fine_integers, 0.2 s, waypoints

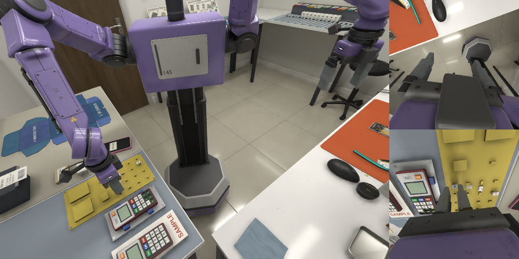R 467 -264 42, 0 1 -100, -82 -57 -1, 20. L 349 471 257, 0 0 -100, 0 -100 0, 94. Base. Camera 807 -6 559, -74 3 -67, 11 99 -7
46655,-26374,4201,-27753,14582,22,1986,34857,47123,25729,31413,-6,0,9400,0,0,0

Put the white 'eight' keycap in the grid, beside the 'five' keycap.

46504,-26636,3432,-27771,14650,38,1986,34900,47175,25663,31413,-15,-13,9400,-10,1,5
